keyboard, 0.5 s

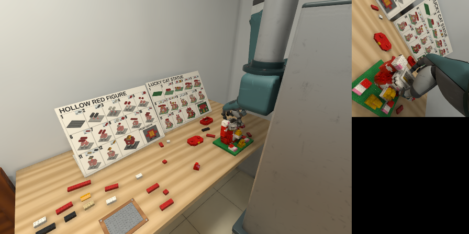R 262 411 711, 24 95 18, -63 1 78, 37, tips 15 11 125, 15 80 125, 6 45 63. Base. Camera 533, -1 47 88, 100 3 0

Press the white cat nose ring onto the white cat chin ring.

> f13 x16 thumb 3 18 -6 index 2 -17 -7
